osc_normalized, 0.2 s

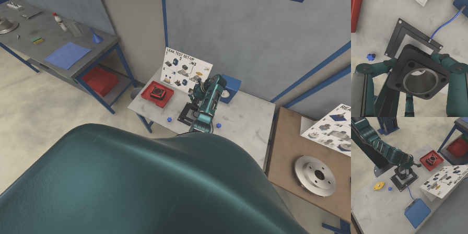R 538 135 212, -1 -2 -100, 5 -100 2, 95, tips 0 -39 151, 54 31 152, -58 33 153. Base. Camera 86 33 903, 36 23 -90, 53 -85 0

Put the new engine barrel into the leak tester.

[-0.011, 0.002, -0.033, -0.019, -0.006, -0.001, -0.09, 0.000, 0.000, 0.000, 0.000, 0.000, 0.000, 0.000, 0.000, 0.000, 0.000, 0.000, 0.000]
